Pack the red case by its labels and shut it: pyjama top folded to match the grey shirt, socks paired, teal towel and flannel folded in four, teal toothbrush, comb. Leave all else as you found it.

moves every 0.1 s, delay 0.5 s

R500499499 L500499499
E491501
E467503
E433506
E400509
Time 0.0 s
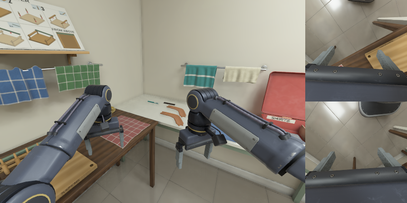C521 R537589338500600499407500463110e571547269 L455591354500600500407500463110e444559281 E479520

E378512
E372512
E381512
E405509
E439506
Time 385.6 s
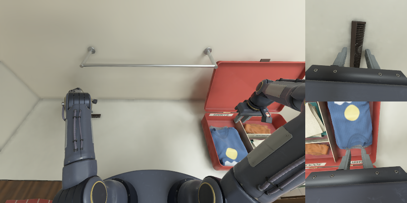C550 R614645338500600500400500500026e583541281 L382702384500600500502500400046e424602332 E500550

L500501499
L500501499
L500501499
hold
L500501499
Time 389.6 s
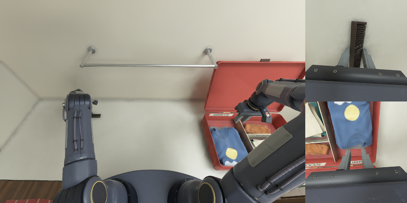C550 R614645338500600500400500500026e583541281 L382704384500600500502500400031e424603332 E500550

L515476479500512500500
L517477478500513500500
L520478478500514500500
L522479478499515500500
L526481479499516500500
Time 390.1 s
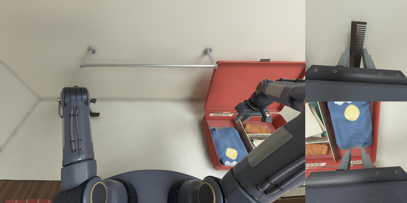C550 R614645338500600500400500500026e583541281 L385694380500600500493500400031e426591330 E500550

L529482480500517499500
L533482479500517499500
L534483479499517500500
L537483479499518500500
L538484480500518500500
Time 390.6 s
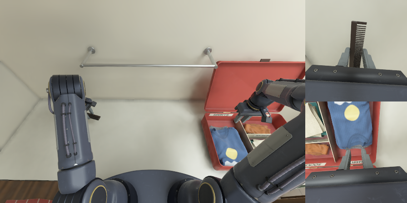C550 R614645338500600500400500500026e583541281 L395682369500600500468500405031e432571323 E500550

L539486482500518500500
L540487484500518500500
L540488486500517500500e518486485
L540489486500517500500e518488486
L538490488499516499500e515490487
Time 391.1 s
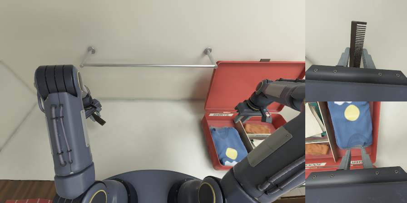C550 R614645338500600500400500500026e583541281 L413673358500600500440500420031e440556313 E500550

L538491489499516499500
L538491490500516500500
L537492491500515500500
L535493492500514500500
L534494492500513499500
